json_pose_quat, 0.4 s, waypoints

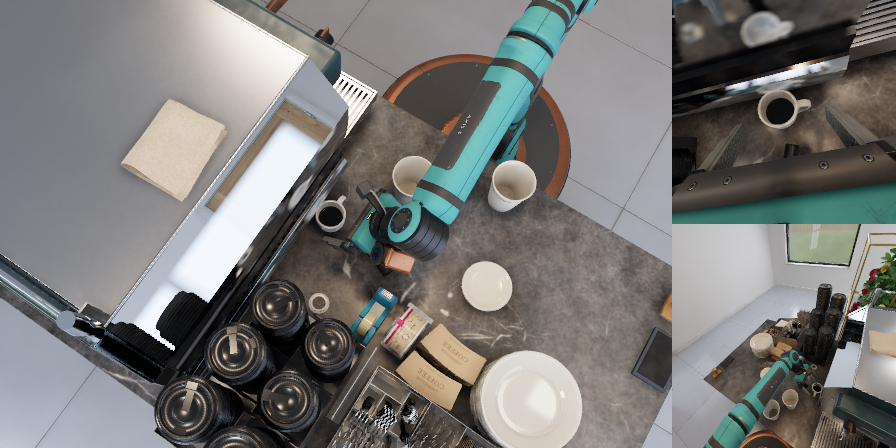R 324 -455 75, -46 -45 -76, -70 71 0, 110. Camera 719 -562 1360, -29 6 -96, 20 98 0
{"arm": {"position": [0.324, -0.455, 0.075], "rotation": [0.320, 0.355, -0.869, 0.129], "gripper": 0.110}}

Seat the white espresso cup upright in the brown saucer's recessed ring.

{"arm": {"position": [0.303, -0.473, 0.044], "rotation": [0.321, 0.355, -0.869, 0.130], "gripper": 0.097}}
